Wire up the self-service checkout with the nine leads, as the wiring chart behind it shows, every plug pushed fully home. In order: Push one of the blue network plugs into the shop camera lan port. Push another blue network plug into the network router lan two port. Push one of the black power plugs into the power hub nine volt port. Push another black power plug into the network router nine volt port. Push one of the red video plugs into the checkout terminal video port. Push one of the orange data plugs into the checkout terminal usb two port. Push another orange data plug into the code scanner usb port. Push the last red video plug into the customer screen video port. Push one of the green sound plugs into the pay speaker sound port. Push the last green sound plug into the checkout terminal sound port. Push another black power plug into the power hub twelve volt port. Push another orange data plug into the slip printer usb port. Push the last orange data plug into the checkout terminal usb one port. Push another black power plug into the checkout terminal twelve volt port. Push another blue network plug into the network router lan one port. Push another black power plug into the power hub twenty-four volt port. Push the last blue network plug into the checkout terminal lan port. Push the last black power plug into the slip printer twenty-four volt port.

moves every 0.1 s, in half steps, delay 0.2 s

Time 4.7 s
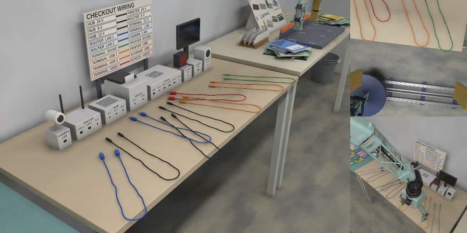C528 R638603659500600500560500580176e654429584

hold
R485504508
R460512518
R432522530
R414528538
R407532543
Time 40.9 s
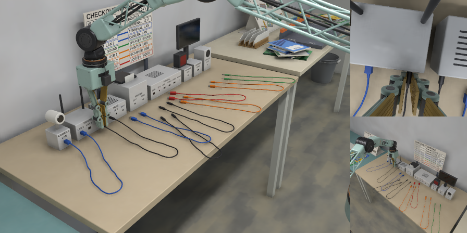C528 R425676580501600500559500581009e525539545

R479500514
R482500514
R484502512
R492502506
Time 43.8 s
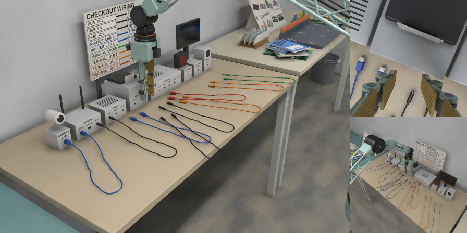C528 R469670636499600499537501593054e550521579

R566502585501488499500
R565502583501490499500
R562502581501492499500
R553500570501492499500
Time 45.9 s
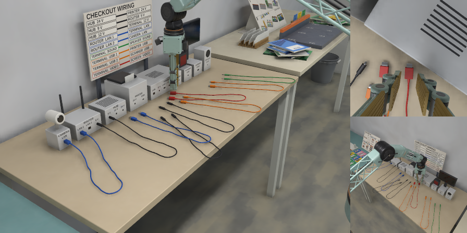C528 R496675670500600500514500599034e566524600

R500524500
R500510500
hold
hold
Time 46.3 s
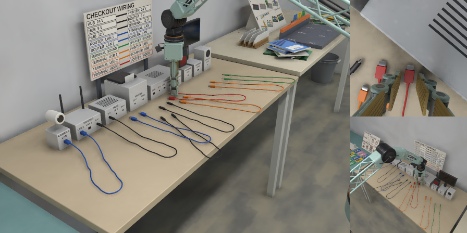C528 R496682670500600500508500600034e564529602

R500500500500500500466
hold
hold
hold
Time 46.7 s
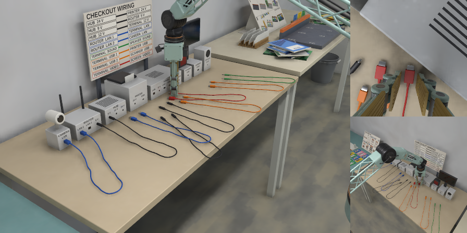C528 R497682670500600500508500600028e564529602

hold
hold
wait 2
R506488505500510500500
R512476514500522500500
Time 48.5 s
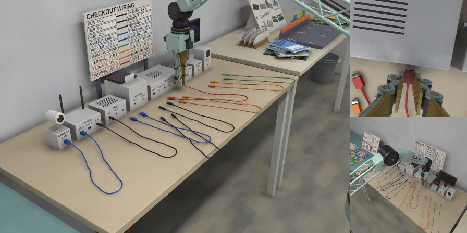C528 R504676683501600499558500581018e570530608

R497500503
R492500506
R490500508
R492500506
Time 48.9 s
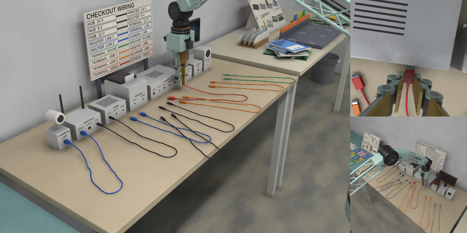C528 R503676683500600500558500581018e570530608

R492500506
R492500506
R493500505501502501500
hold
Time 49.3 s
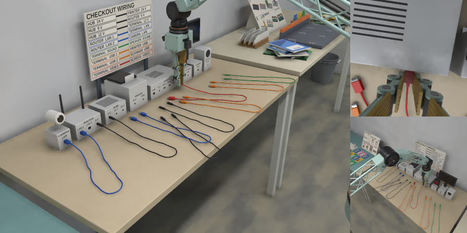C528 R502676685501600499558500581018e569533608

hold
R492498506
R485498511
R481500512
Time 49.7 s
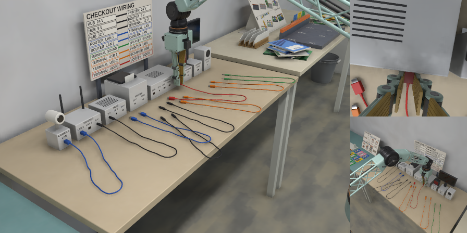C528 R501676685500600500559500581018e569533608

R482500514
R484500512
R485500511504500504500
R492500506
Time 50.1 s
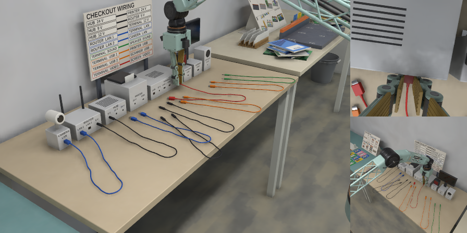C528 R500676686502600498559500581018e568537609

R500500500503500503510
R501500499501500501509
hold
R501500499
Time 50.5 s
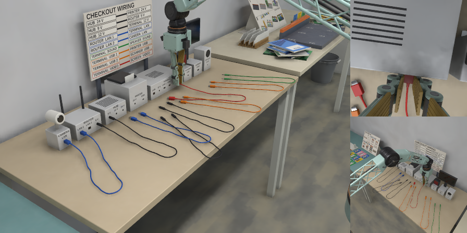C528 R500676686501600500559500581018e569535609

hold
hold
hold
R508478494500498500526
R521458489500494500500
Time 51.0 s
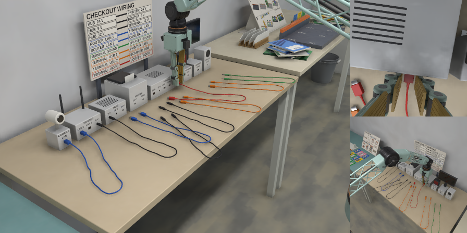C528 R501676685501600500559500581028e569534608

R542460481500484500500
R561482474500472500500
R572496471499468499500
R575496471499468499500
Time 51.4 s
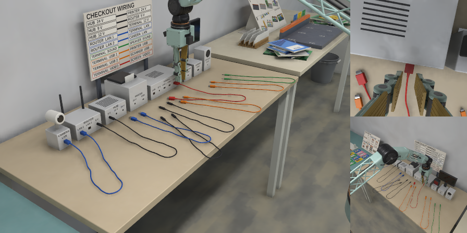C528 R505670683500600501554499584028e572525606

R572502471499468499500
R571502470497468497500
R562500473497474497500
R549502479497480497500
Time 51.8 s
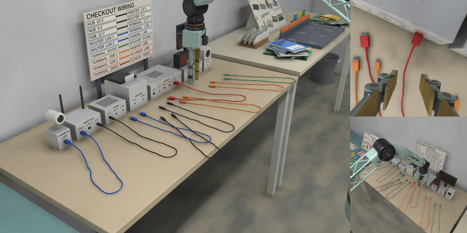C528 R521670676499600501531499595054e580511604

R528500487497488497500
hold
hold
hold
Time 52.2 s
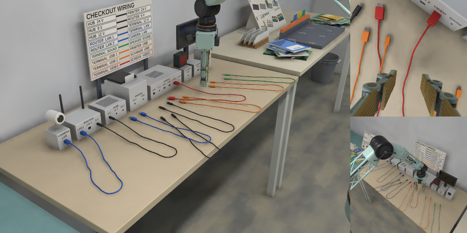C528 R532670672499600501516499599054e586504603

B500499500
B500491500
B500477500
B500463500
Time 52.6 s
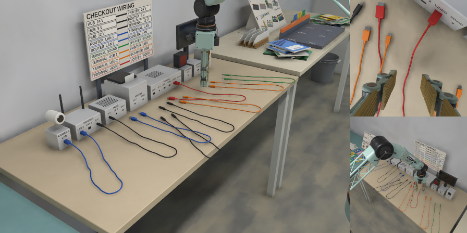C528 R532670672500600500516500599054e585505604

B501455500
B501457500
B501466500
B501482501
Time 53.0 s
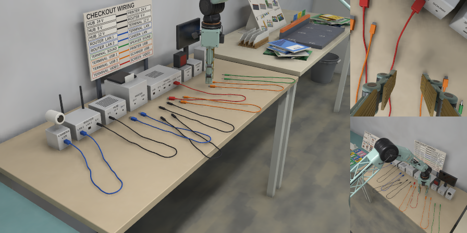C528 R540670683500600500516500599054e593505615

hold
hold
R500500500
R501502501
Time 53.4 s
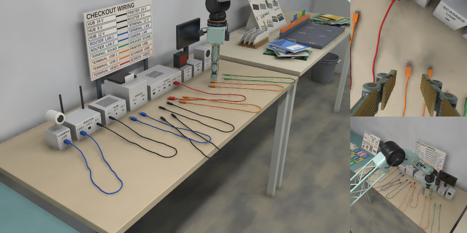C528 R545670691500600499516501599054e599505623

hold
hold
R500518500500498500476
R501538501
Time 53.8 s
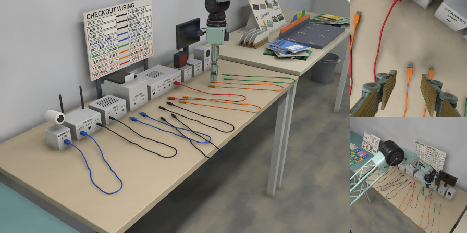C528 R545670690500600500516500599054e598505622

R500550503500498500500
R501546501
R501534501
R501526501
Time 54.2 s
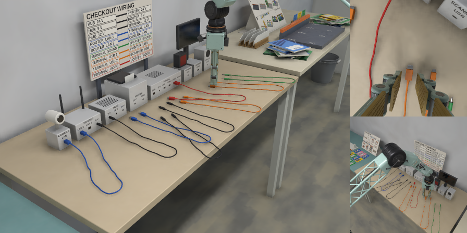C528 R545678691500600499514500599030e597510624

R500512500
hold
hold
R500500500500500500470
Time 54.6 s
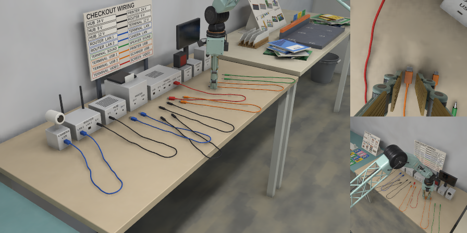C528 R545682691500600500514500599030e596513626

hold
hold
hold
hold
hold
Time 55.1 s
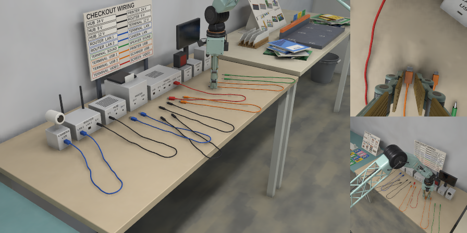C528 R545682691500600500514500599018e596513626

hold
hold
R490476496500502500500
R476450491500508500500
R448442480500518500500
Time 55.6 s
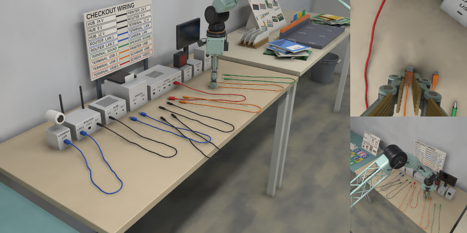C528 R545682691500600500514500599014e596513626

R422460470500524500500
R406480463500528497500
R401492464500528500500
R399502462500528503500
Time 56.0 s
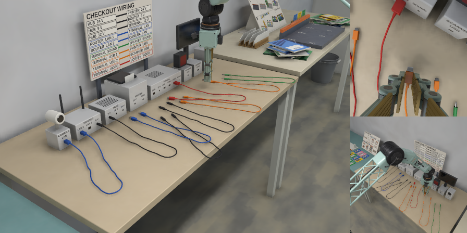C528 R535672687500600500526500597014e592509620

R399504462500530503500
R402506465500528503500
R408512470500526503500
R433522485502518504500
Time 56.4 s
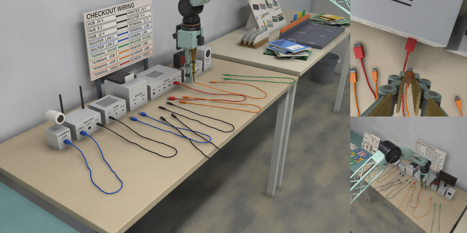C528 R513671679501600500547499588014e580516614

R459528501
R483522506499502504500
hold
hold
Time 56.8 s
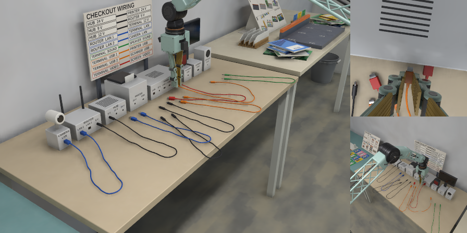C528 R498675675501600501558499581014e571525611

hold
hold
R496502502
R490502505501498499500
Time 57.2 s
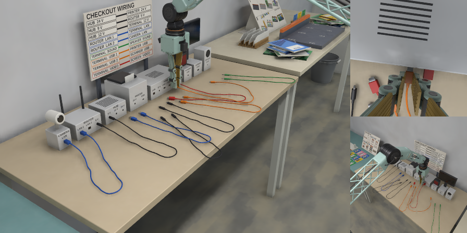C528 R497676676500600500559500581014e572526611

R490502505
R492500506
R492498506
R492502506
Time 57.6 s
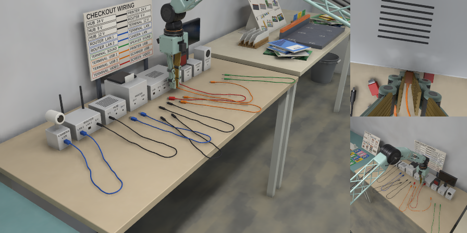C528 R496676676501600500558500581014e570528612

hold
hold
hold
R490500508
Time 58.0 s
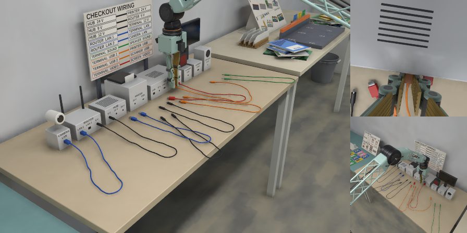C528 R495676677501600500558499581014e570529612

R485500511
R481502512
R481502512
R482502514503500506500
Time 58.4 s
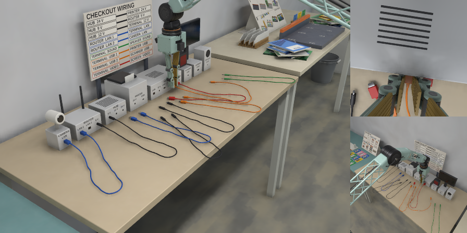C528 R494676678502600499558500581014e569531612

R484502512
R492502506
R500502500504500504510
R501502499503500503509
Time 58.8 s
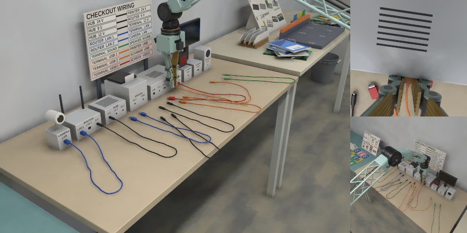C528 R494676678502600498559500581014e569532613

hold
hold
hold
hold
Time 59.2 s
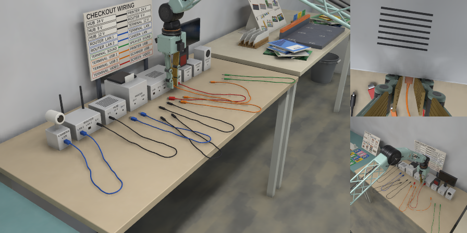C528 R494676678501600500559499581024e570530612

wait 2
R508478500500498500530
R521458503500496500500
R548460519500490500500
R570482536500482500500
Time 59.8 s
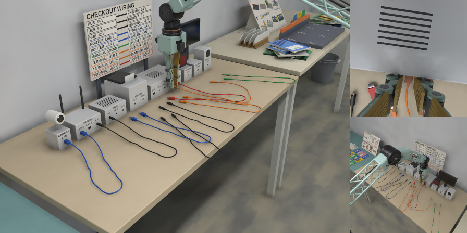C528 R495675678501600500558499581024e570528612

R583498546497478500500
R586496546497478500500
R586502545499478499500
R584502544500478497500
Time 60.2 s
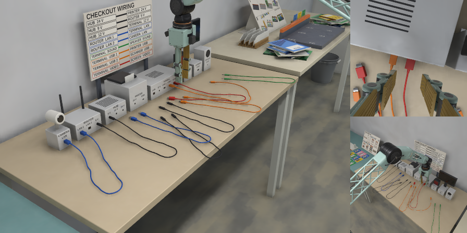C528 R508669684500600501548500588054e579519615

R583500546501478499500
R586502546500478497500
R584502547500478497500
R579502544501480499500
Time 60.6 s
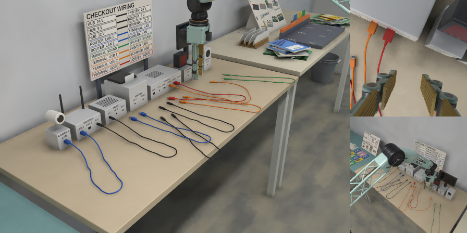C528 R527670694499600500532500595054e590515622

R565500535501484499500
R549498526500488497500
R525500514500492497500
R509502505
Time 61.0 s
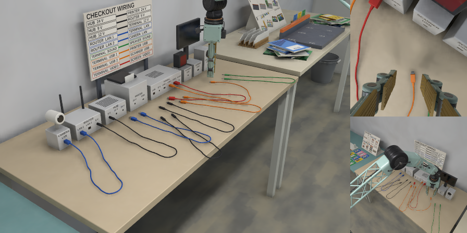C528 R544670703499600500517500598054e599512628

hold
hold
hold
R500518500501492499472
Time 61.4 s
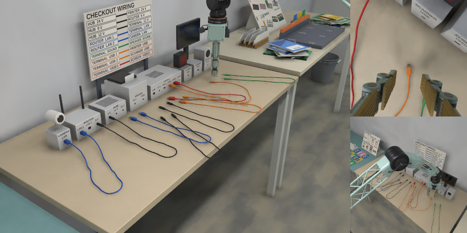C528 R547670705500600500514500599054e601512630

R500536500500484500500
R499548501500482500500
R500544503500484500500
R500536500501490501500
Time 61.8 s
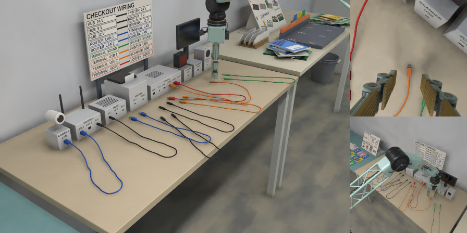C528 R547674705500600500508500600049e600515630

R500524500501496501500
R501510499
hold
R500500500
